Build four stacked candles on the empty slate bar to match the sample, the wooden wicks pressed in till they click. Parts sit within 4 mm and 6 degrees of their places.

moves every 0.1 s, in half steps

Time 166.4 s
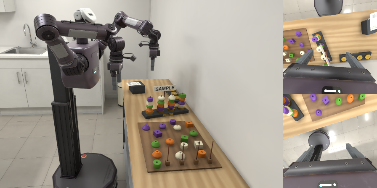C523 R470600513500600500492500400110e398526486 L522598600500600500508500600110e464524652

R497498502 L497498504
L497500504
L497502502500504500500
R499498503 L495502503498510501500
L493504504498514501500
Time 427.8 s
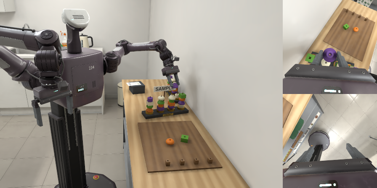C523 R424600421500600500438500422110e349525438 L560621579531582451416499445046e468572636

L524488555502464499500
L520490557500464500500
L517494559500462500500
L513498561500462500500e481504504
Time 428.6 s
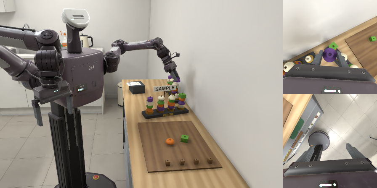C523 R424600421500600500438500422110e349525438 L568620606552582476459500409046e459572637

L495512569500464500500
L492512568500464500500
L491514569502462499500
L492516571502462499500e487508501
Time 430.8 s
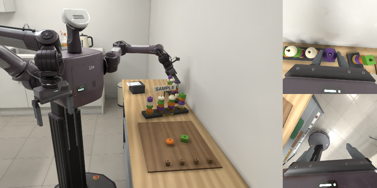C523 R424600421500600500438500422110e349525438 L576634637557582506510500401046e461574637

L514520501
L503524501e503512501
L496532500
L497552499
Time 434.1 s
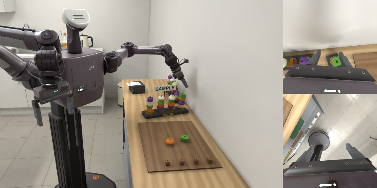C523 R424600421500600500438500422110e349525438 L584629599557582496493500400062e477575634

L493502394500516500500e542512486
L487506395498516501500e540508485
L481510396498516501500e535504485
L473518398500516500500e537510484
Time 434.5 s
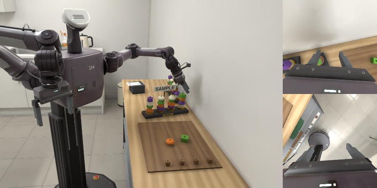C523 R424600421500600500438500422110e349525438 L582631576556582489481500402062e486577630

L470520400499516498500
L464524403499516498500
L459530406500516500500
L459532406500514500500
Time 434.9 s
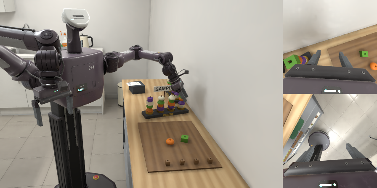C523 R424600421500600500438500422110e349525438 L575636554555582482469500405062e493578627

L457532407500514500500
L456532408500516500500
L457532410500516500500
L457532410500514500500
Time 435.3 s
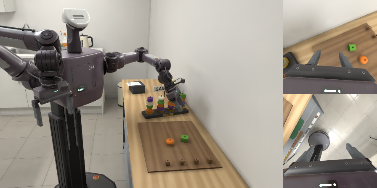C523 R424600420500600500438500422110e349525438 L566644534552582476458500409062e503581620

L457532410500514500500
L456534408500516500500
L456534408500516500500
L457532410498514501500
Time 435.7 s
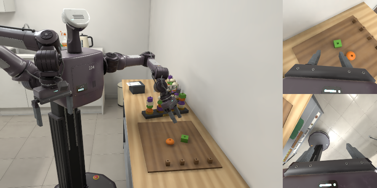C523 R424600420500600500438500422110e349525438 L556652513549582471448501414062e514586608

L458532411498514501500e542522431
L458530416499514498500
L462526423499514498500
L473520447500510500500
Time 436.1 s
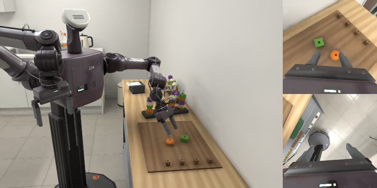C523 R424600420500600500438500422110e349526438 L547659495546582465440500420062e522591593

L483510470
L490504487500502500500
L494500494
hold
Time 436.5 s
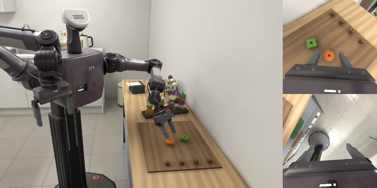C523 R424600420500600500438500422110e349526438 L545661490545582465438500422062e523593589

hold
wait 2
L499500503
L500500504
hold
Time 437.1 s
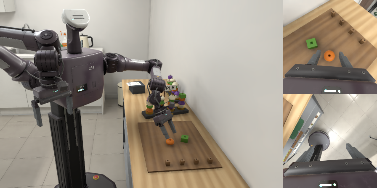C523 R424600420500600500438500422110e349526438 L546661490545582464438500422062e523593589

hold
hold
L498512501
L498528501
L499540503
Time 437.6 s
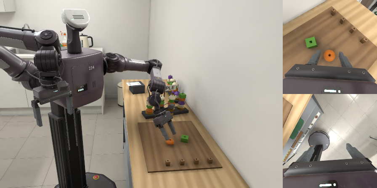C523 R424600420500600500438500422110e349526438 L545664490545582465438500422062e523594590

L500544504
L497536504
L499520503
L500506500
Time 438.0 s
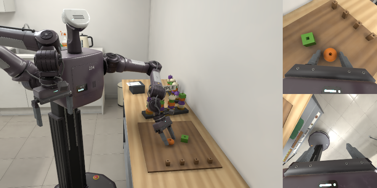C523 R424600420500600500438500422110e349526438 L546672491545582465438500422062e522596590

L498502501
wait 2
L498498501500500500460
L498498501500500500460
L498498501500500500460
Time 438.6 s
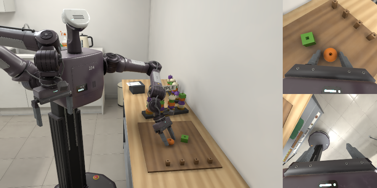C523 R424600420500600500438500422110e349526438 L546672491545582465438500422062e522597590

hold
hold
L498498501500500500460
L498496501500500500490
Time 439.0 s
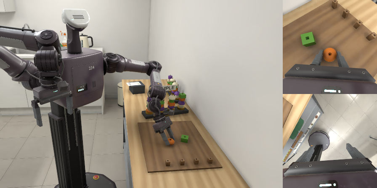C523 R424600420500600500438500422110e349526438 L546672491545582465438500422046e522597590

L499484503499500498490
L499466510499500498490
L503448535500496500500
L506438561498492501500
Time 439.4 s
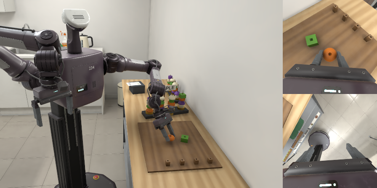C523 R424600420500600500438500422110e349526438 L546666494546582465439500421046e521594593

L511436581500490500500
L511438590500488500500
L512444592501488502500
L513446593501488502500
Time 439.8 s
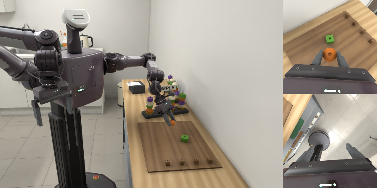C523 R424600421500600500438500422110e349526438 L549652513548582468445500416046e513586609

L514446595502488499500
L511448594502488499500
L511450594500488500500
L512450596500488500500e425484554
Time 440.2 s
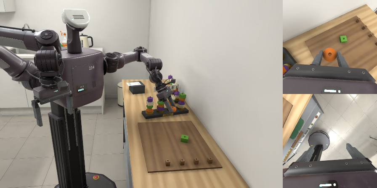C523 R424600420500600500438500422110e349526438 L552641534551582473453500412046e497579624

L512448596500488500500
L511450594500488500500
L512452596500486500500
L512454599500486500500
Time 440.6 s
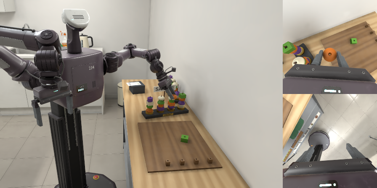C523 R424600421500600500438500422110e349525438 L555630555553582478462500407046e480577633

L513458601500484500500e439502518
L514462602500482500500e445498512
L512468603500480500500e445478508
L513474605502476499500
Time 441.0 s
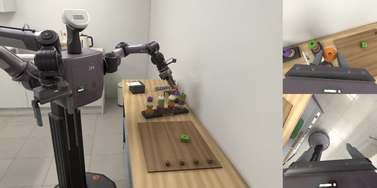C523 R424600421500600500438500422110e349526439 L558622578555582485475499403046e466575636

L514482607502474499500
L513492610500472500500
L511502611500468500500e473496501
L511512611502464499500e482500501
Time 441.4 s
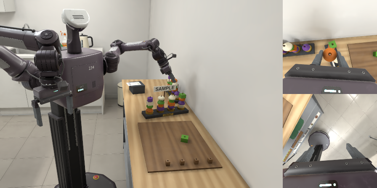C523 R424600420500600500438500422110e349525438 L562620602557582497496499400046e458573637

L512520608502464499500e487498501
L511526606500464500500e491496500
L510530600500466500500e500498500
L507532586502470499500e504500500
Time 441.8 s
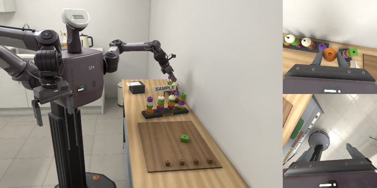C523 R424600421500600500438500422110e349525438 L565626625556582513523499403046e456572637

L503526555502480499500e504500500
L500518525502490499500e504500500
L498510508e498506501
L497506502e498506501
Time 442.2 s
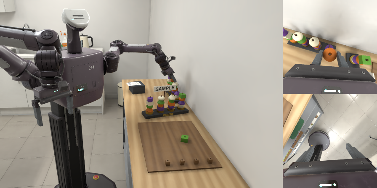C523 R424600421500600500438500422110e349525438 L566631633554582519533500405046e456573637

hold
hold
L498498501
hold
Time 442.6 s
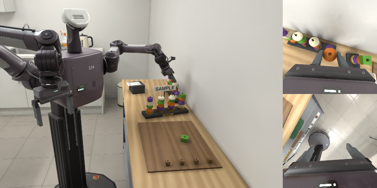C523 R424600421500600500438500422110e349525438 L566632634554582519533500405046e456573637

hold
hold
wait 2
L494498497
hold
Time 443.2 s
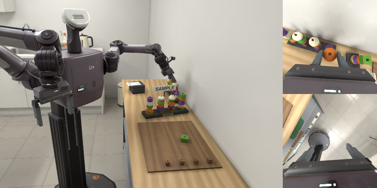C523 R424600421500600500438500422110e349525438 L566632633554582519532500405046e456573637

hold
hold
L515500506
L532504512
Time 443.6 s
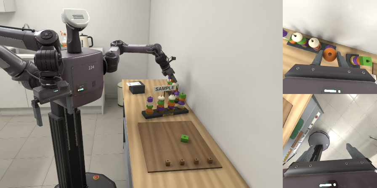C523 R424600421500600500438500422110e349525438 L568632634554582519532500405046e457573637

L543510515500498500500
L545514516
L529516511
L509520504
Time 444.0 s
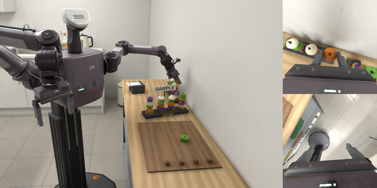C523 R424600421500600500438500422110e349525438 L577636637554582519533500406046e466573636

L498530501
L496542500
L497554499e504510500
L497560499e509510500
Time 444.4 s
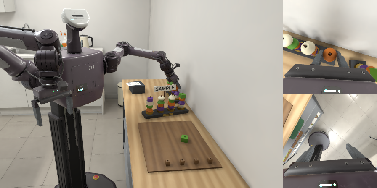C523 R424600421500600500438500422110e349525438 L577647637554582519533500406046e467574636

L497546499e509508500
L497528499
L495510498
hold
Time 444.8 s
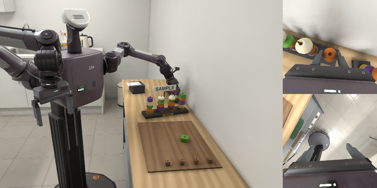C523 R424600420500600500438500422110e349525438 L577652637555581520533500406046e468575636

hold
hold
L497502499498500501514
hold
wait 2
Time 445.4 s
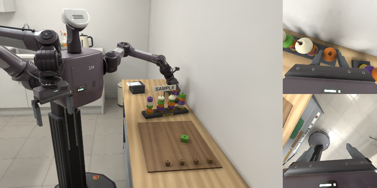C523 R424600421500600500438500422110e349525438 L577653637554582519533500406055e468575636

hold
L496496500
L490486499
L484472495
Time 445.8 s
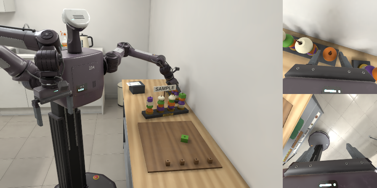C523 R424600421500600500438500422110e349525438 L576652637554582519533500406060e467575636

L477454488
L469436478500502500500
L479432462500504500500e480496502
L500442443500506500500e511502499
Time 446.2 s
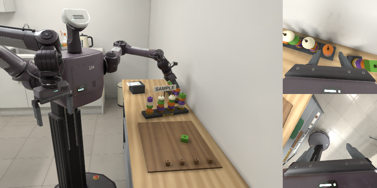C523 R424600421500600500438500422110e349525438 L571640632555582518532500405060e462573637

L523456423500510500500e543502495
L539470410501512502500e563504490
L541480401500512500500e570508486
L536484400500512500500
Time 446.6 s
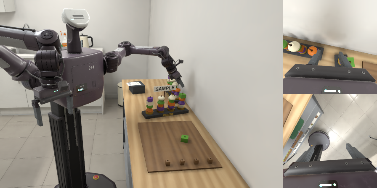C523 R424600420500600500438500422110e349525438 L579633613556582514524500403060e473574635

L528488398500514500500
L521494394499514498500
L514500394500514500500
L509506392500514500500
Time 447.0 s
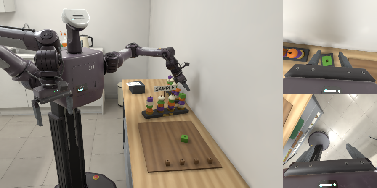C523 R424600421500600500438500422110e349525438 L584632590557582508514500401060e487576630

L502514393500514500500
L493520394500514500500
L487522395499514498500
L482526398499514498500
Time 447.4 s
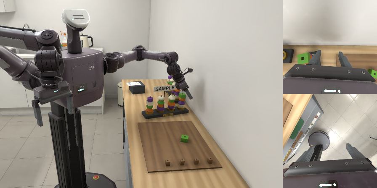C523 R424600420500600500438500422110e349525438 L584636566557582502503500400060e498579623

L476532399500514500500
L474534400500514500500
L474534400500514500500
L472534401500514500500
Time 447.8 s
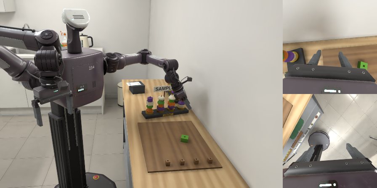C523 R424600421500600500438500422110e349526438 L579644544557582496492500400060e508583614

L472534401500514500500e547520444
L473536403500514500500
L473532403499514498500
L471536402500514500500
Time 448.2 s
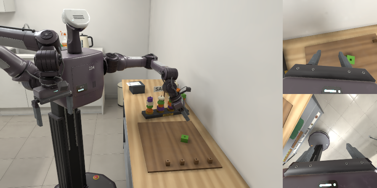C523 R424600420500600500438500422110e349526439 L573652522557582490482500402060e518588602

L474534404500512500500
L475532411500512500500
L479524429499510498500
L486514455497506499500
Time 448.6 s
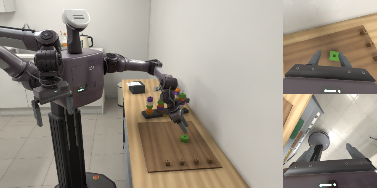C523 R424600420500600500438500422110e349526439 L568660503556582485474501404060e524594587

L491506475498504501500
L494502490
hold
L498500501
hold
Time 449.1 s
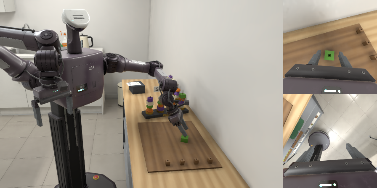C523 R424600420500600500438500422110e349526439 L567661499555582484472500404060e524595585

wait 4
L499498503
hold
hold
hold
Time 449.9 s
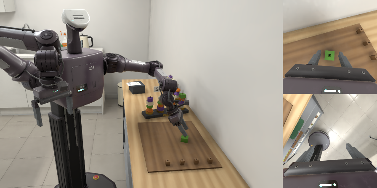C523 R424600420500600500438500422110e349526439 L567661499555582484472500404060e524595585

L498512501500500500491
L498528501
L498542501
L500544500
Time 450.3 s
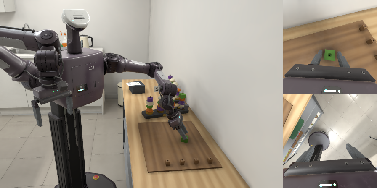C523 R424600420500600500438500422110e349526439 L567668499555582484472500404051e524597585

L499534503
L498520501
L497508502
hold
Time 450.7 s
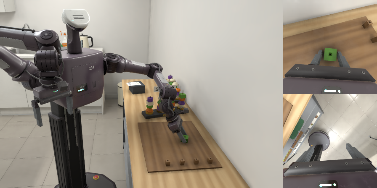C523 R424600420500600500438500422110e349526439 L567672499555582484472500404051e523599585

L498498501
hold
L498498501500502500460
L498498501500502500460
L498498501500500500460
hold
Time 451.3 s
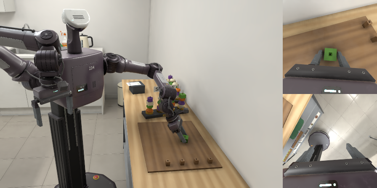C523 R424600420500600500438500422110e349526439 L567672499555582483471500404051e523598585

hold
L500498500499500498462
L498496501
L497484504
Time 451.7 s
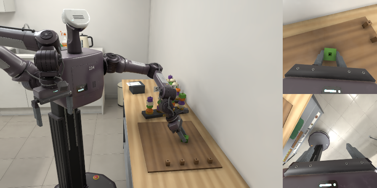C523 R424600420500600500438500422110e349526439 L567672499555582483471500404037e523598586

L500468509e502484503
L506452531500496500500
L512442558501494502500
L515440576501494502500
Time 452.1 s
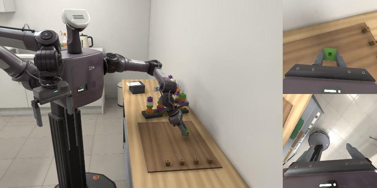C523 R424600420500600500438500422110e349526439 L569663506555582485473500404037e522594591

L518444586500494500500
L518448590500492500500
L518450590502492499500
L520450590502492499500
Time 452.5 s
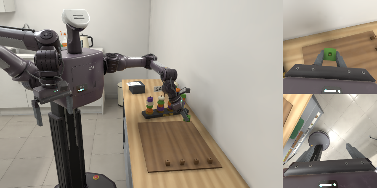C523 R424600421500600500438500422110e349526438 L573651525556582488479500402037e515587606

L521452591500492500500
L519454592500492500500
L519454592500492500500
L519454592500492500500
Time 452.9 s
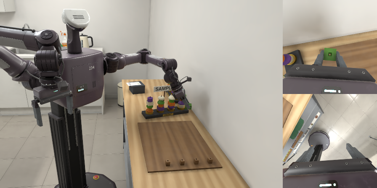C523 R424600421500600500438500422110e349526438 L578641546557582491485500401037e505582618

L518454593500492500500
L516456594500492500500
L512458596500490500500
L507464599500490500500e455496530
